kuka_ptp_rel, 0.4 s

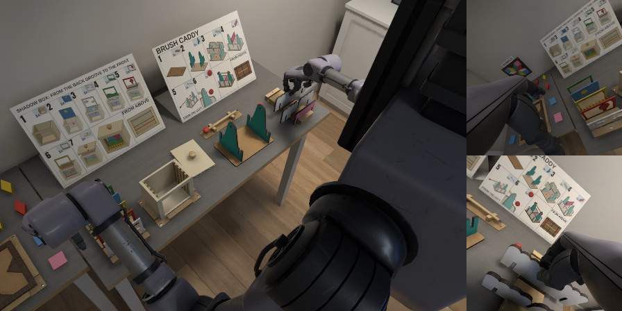R joints 11 37 61 48 -38 -16, 496 -593 919, 6 -1 -100, 99 -12 6, 0, tips 14 38 124, 21 53 126, 5 53 125, -11 40 60, -27 37 55. L joints 14 12 106 12 -83 3, 540 330 1090, 0 0 -100, -100 0 0, 96, tips 15 12 123, 26 -105 124, 5 -106 125, -16 -106 122, -40 -102 103. Torso joints 730. Base. Camera 55 385 1828, 35 -50 -79, -78 -63 5

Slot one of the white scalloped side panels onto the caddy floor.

R: PTP_REL {A1 -3.15, A2 2.49, A3 16.54, A4 -9.70, A5 -9.53, A6 17.30}
R: SET_ring({ring_x 0.0, ring_y 1.0, ring_z -1.7})
R: SET_little({little_x 0.0, little_y 1.0, little_z -1.1})
L: PTP_REL {A1 -0.05, A2 0.17, A3 0.07, A4 0.11, A5 -0.03, A6 0.04}
